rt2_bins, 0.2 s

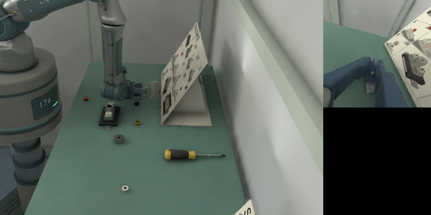R 405 289 860, -8 91 -40, 99 12 7, 17. Camera 1051 -894 1601, -35 77 -53, 90 43 3

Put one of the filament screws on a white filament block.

0 128 128 125 128 128 128 208
